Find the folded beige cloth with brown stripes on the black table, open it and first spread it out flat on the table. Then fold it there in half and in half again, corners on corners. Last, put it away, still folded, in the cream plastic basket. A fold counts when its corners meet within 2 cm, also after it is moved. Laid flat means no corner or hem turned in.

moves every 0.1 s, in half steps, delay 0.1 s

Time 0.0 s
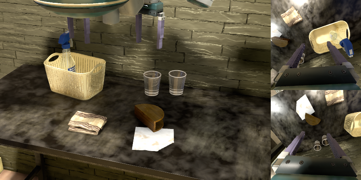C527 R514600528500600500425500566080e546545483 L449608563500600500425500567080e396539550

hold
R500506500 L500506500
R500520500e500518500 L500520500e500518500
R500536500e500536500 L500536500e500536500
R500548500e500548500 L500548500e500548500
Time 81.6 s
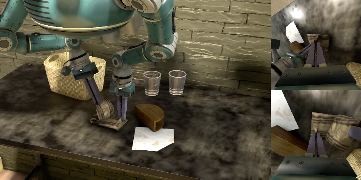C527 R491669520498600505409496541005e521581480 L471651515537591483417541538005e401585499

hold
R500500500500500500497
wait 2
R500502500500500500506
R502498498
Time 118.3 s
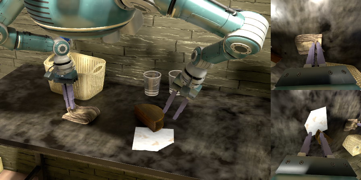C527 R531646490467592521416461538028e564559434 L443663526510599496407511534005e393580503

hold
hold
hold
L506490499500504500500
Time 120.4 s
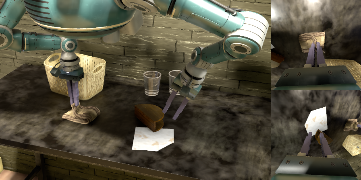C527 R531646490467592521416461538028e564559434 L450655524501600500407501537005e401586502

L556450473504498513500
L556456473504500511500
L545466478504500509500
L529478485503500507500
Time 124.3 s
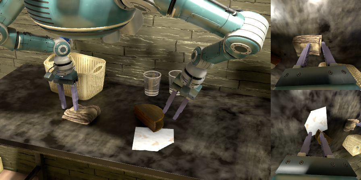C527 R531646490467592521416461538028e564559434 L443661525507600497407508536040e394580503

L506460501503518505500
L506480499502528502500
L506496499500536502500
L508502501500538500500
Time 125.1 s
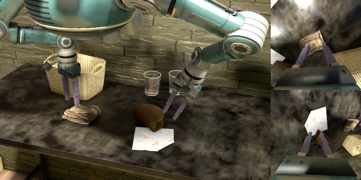C527 R531646490467592521416461538028e564559434 L446655525503600498432504573044e393579512

L508502499500538502500
L508502499500538502500
L508502501502538500500
L508500501502538500500
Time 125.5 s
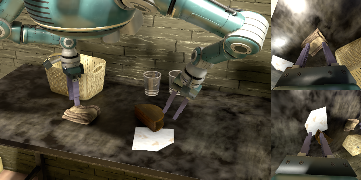C527 R531646490467592521416461538028e564559434 L447656525502600498455503589044e394579517

L508500501500536500500
L508500501500536500500
L508500501502538500500
L508502499502538500500
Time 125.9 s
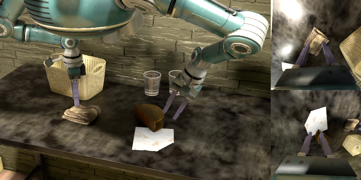C527 R531646490467592521416461538028e564559434 L449656526501600498476502597044e395580520

L508502499500536500500
L508500501500536500500
L508500501502538500500
L508500501502538500500
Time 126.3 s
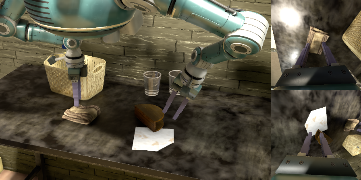C527 R531646490467592521416461538028e564559434 L450656526501600499503501600044e397580524

L508502499502536500500
L508502501500534500500
L506500501500528500500
L504500501500520500500
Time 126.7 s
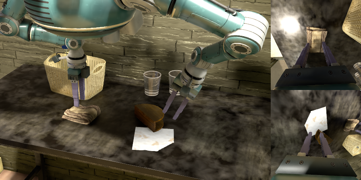C527 R531646490467592521416461538028e564559434 L452656526500600500530500595044e399580528

L502500498500512500500
hold
hold
hold
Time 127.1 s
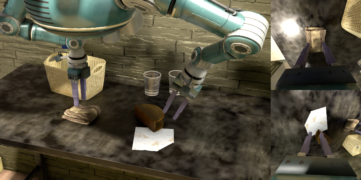C527 R531646490467592521416461538028e564559434 L452656526500600500535500594044e399580528

L502514500
L502530500
L504540501
L502540500
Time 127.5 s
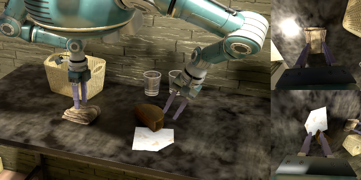C527 R531646490467592521416461538028e564559434 L453660526500600500535500594044e400581527

L502536500
L500530500
L500528500
L500524500
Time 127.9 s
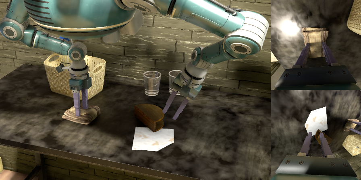C527 R531646490467592521416461538028e564559434 L453667526500600500535500594044e402583526

L500514500
hold
L498506500500500500493
hold
hold
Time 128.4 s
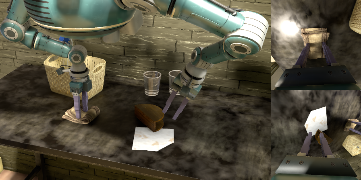C527 R531646490467592521416461538028e564559434 L453669526501600500535500594044e403584525

hold
L498506498500500502493
hold
L498506498500500500493
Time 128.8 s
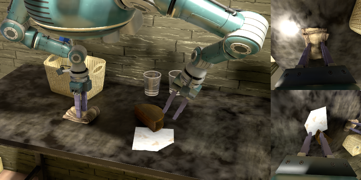C527 R531646490467592521416461538028e564559434 L453669526500600500535500594032e403584525

hold
L498506500500500500493
hold
L498506500500500502493
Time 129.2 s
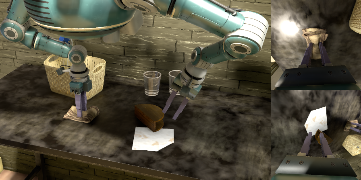C527 R531646490467592521416461538028e564559434 L453669526501600500535500594022e403584525

hold
L498506498500500500493
hold
hold
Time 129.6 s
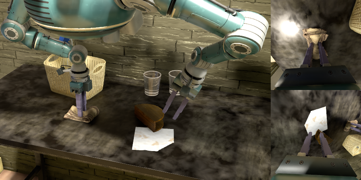C527 R531646490467592521416461538028e564559434 L453669526501600500535500594017e403584525

hold
L498506500500500502493
hold
hold
L501488504
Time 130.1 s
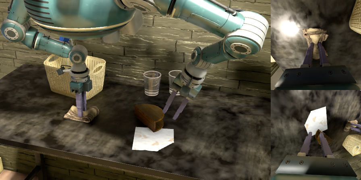C527 R531646490467592521416461538028e564559434 L453669526500600500535500594016e403584525

L504468509
L511442520
L516420525500500500492
L517406531500498500500
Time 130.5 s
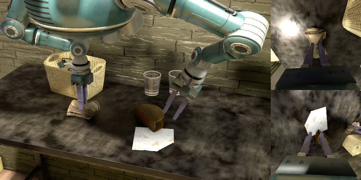C527 R531646490467592521416461538028e564559434 L455658530500600500535500594015e402582529

L519404532500492500500
L522414536500482500495
L524428537500470500500
L520448536500464502495
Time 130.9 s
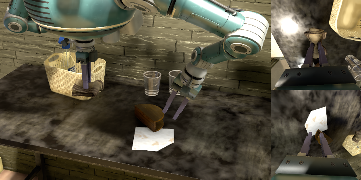C527 R531646490467592521416461538028e564559434 L459642536500600500527500596014e403580534

L519466532500462500500
L519476530500460500500
L517476528500460500500
L517476528500462500500
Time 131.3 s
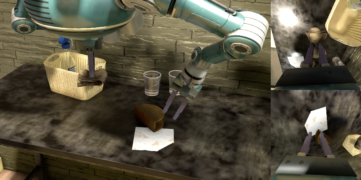C527 R531646490467592521416461538028e564559434 L463635542500600500500500600014e407581536

L517478529500462500500e522500516
L517478529500462500500e520492526
L517476529500460500500e519488528
L517476528500460500500e520490526
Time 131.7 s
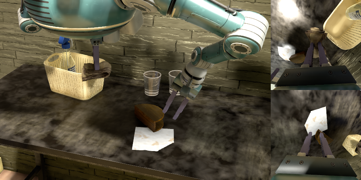C527 R531646490467592521416461538028e564559434 L467630549500600500470500595014e413581541

L517478529500460500500e520488526
L510480532500462500500e512484524
L500482536500462500500e500478524
L480486543500462500500e477466524
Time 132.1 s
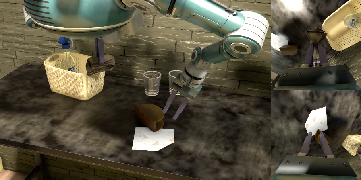C527 R531646490467592521416461538028e564559434 L469625556500600500445500583014e416578546

L463492550500462500500e459452525
L445498557502462500500e446446517
L434502561502462500500e444448506
L432504561500464500500
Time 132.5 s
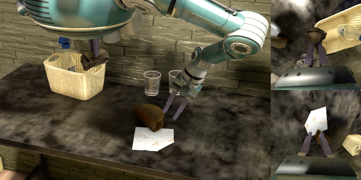C527 R531646490467592521416461538028e564559434 L461624565500600500427500568014e409570550

L437504558500466500500
L451502544502474500500
L469502527502484500500
L483500513500492500492
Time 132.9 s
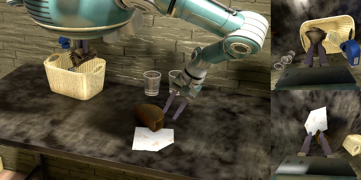C527 R531646490467592521416461538028e564559434 L449625576500600500414500551013e400562549

L493500505
hold
hold
hold
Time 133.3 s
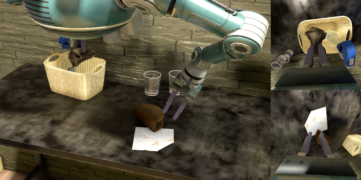C527 R531646490467592521416461538028e564559434 L448625577500600500413500550012e400561549

hold
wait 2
L500516500
L500534498
L498558498
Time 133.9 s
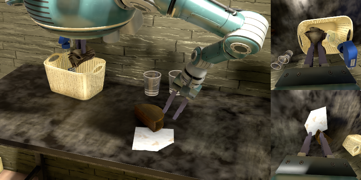C527 R531646490467592521416461538028e564559434 L448627577500600500413500550012e400562549

L499574496
L499584496
L499584496
L496580497
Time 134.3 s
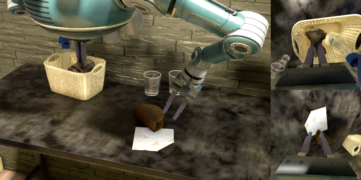C527 R531646490467592521416461538028e564559434 L447645576500600499413500550012e403570545

L498572498
L500558500
L502542502
L501532504
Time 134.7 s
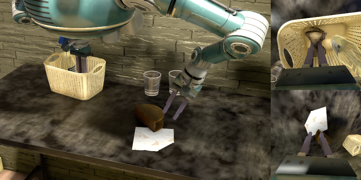C527 R531646490467592521416461538028e564559434 L447656575500600500413500550012e407575543

L503530505
L503530505
L503530505
L503526507
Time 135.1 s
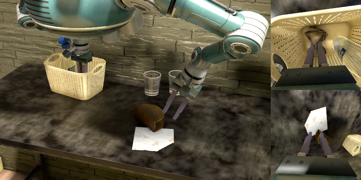C527 R531646490467592521416461538028e564559434 L448663576500600500413500550012e411578543

L503522505
L502514502
L500506500
hold
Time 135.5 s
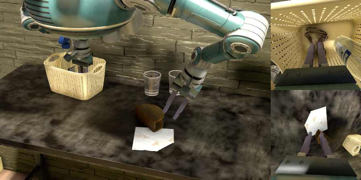C527 R531646490467592521416461538028e564559434 L448666577500600500413500550012e414580542

hold
L498502500500500500536
hold
hold
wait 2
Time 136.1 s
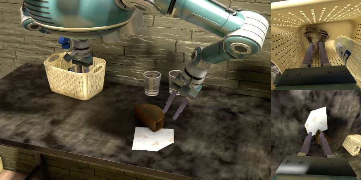C527 R531646490467592521416461538028e564559434 L448667577500600500413500550028e414580542

hold
hold
hold
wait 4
L500494500
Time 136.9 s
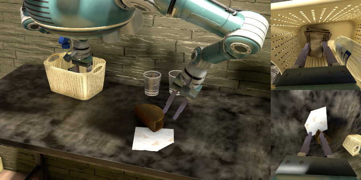C527 R531646490467592521416461538028e564559434 L448667577500600500413500550048e414580542

L500480500
L500460500
L500440500
L500428500
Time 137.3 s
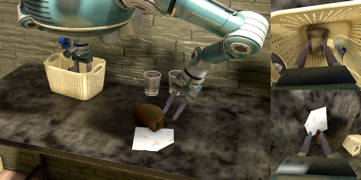C527 R531646490467592521416461538028e564559434 L448659577500600500413500550048e410577543

L500422500
L500420500
L500420500
L500422500
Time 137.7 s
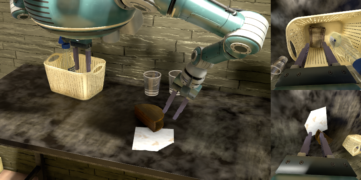C527 R531646490467592521416461538028e564559434 L448643577500600501413500550048e404570546

L500424500
L500434500
L500452500
L500472500
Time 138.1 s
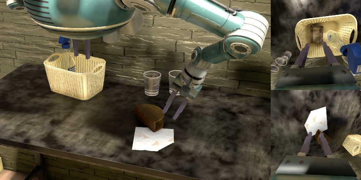C527 R531646490467592521416461538028e564559434 L448630577500600500413500550048e401565548

L500488500
hold
hold
hold
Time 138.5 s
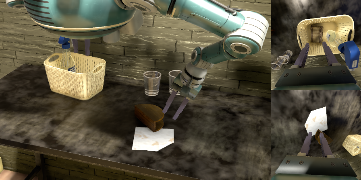C527 R531646490467592521416461538028e564559434 L448628577500600500413500550048e401563549

hold
hold
hold
hold
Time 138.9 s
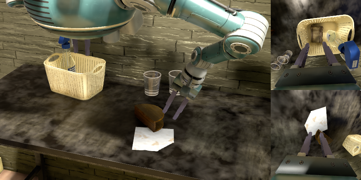C527 R531646490467592521416461538028e564559434 L448628577500600500413500550048e401563549

hold
hold
hold
hold
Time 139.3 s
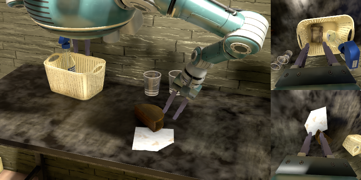C527 R531646490467592521416461538028e564559434 L448628577500600500413500550048e401563549

done
